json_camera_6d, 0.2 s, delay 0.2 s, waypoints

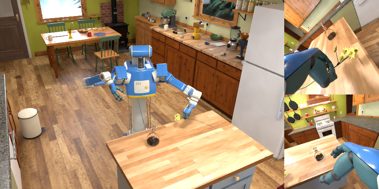R -157 12 2041, 77 57 30, -13 59 -80, 75, tips 15 2 125, 21 92 125, 4 92 125. L 373 207 2128, 0 88 47, 63 -36 68, 0, tips 18 -38 106, 19 -52 108, 7 -44 67. Base. Camera 1276, 0 -88 -47
{"right": {"position": [-0.157, 0.012, 2.041], "rotation": [0.628, -0.576, -0.524, -0.127, 0.588, -0.799], "gripper": 0.075, "thumb": [0.015, 0.002, 0.125], "index": [0.021, 0.092, 0.125], "middle": [0.004, 0.092, 0.125]}, "left": {"position": [0.373, 0.207, 2.128], "rotation": [-0.775, -0.301, 0.556, 0.632, -0.364, 0.684], "gripper": 0.000, "thumb": [0.018, -0.038, 0.106], "index": [0.019, -0.052, 0.108], "middle": [0.007, -0.044, 0.067]}, "base": [0.000, 0.000, 0.000]}

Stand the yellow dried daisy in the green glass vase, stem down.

{"right": {"position": [-0.157, 0.012, 2.041], "rotation": [0.626, -0.578, -0.523, -0.128, 0.586, -0.800], "gripper": 0.075, "thumb": [0.015, 0.001, 0.124], "index": [0.021, 0.093, 0.125], "middle": [0.004, 0.090, 0.125]}, "left": {"position": [0.362, 0.180, 2.113], "rotation": [-0.818, -0.368, 0.443, 0.559, -0.325, 0.763], "gripper": 0.000, "thumb": [0.018, -0.039, 0.105], "index": [0.020, -0.049, 0.106], "middle": [0.007, -0.044, 0.067]}, "base": [0.000, 0.000, 0.000]}
